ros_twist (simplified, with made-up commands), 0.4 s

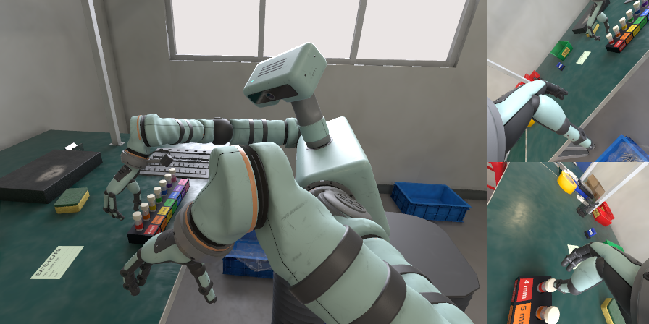R 599 184 99, -4 -5 -100, 57 82 -7, 27, tips 13 20 105, 20 59 106, 5 59 105. L 355 434 194, 0 0 -100, -100 0 0, 81, tips 13 10 103, 18 -89 104, 3 -90 105. Base. Camera 224 648 494, 17 -88 -44, -98 -19 1

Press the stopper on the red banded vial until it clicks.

right_twist: {linear: {x: -0.022, y: -0.034, z: -0.017}, angular: {x: 0.12, y: -0.11, z: 0.00}}
right_gripper: {position: 0.027}
right_thumb: {thumb_x: 0.000, thumb_y: 0.000, thumb_z: 0.000}
right_index: {index_x: 0.000, index_y: 0.000, index_z: 0.000}
right_middle: {middle_x: 0.000, middle_y: 0.000, middle_z: 0.000}
left_twist: {linear: {x: 0.001, y: 0.000, z: 0.000}, angular: {x: 0.00, y: 0.00, z: 0.00}}
left_gripper: {position: 0.081}
left_thumb: {thumb_x: 0.000, thumb_y: 0.000, thumb_z: 0.000}
left_index: {index_x: 0.000, index_y: 0.000, index_z: 0.000}
left_middle: {middle_x: 0.000, middle_y: 0.000, middle_z: 0.000}
cmd_vel: {linear: {x: 0.000, y: 0.000}, angular: {z: 0.000}}
